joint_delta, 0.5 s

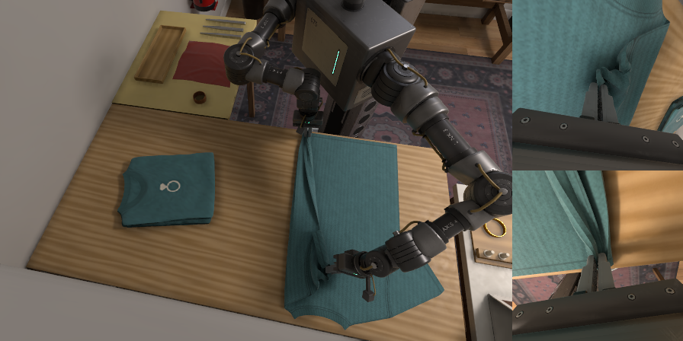R joints 83 -24 -100 115 -80 -9 -3, 209 103 28, -10 7 -99, 78 -62 -12, 5. L joints 97 91 -119 97 -40 9 -30, 437 588 29, 44 -24 -86, 68 -54 50, 4. Torso joints 687. Base. Camera 692 607 1016, -20 -41 -89, -88 48 -3

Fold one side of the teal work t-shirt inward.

R512504486505538501497501 L501537504518488500478496 B500500500
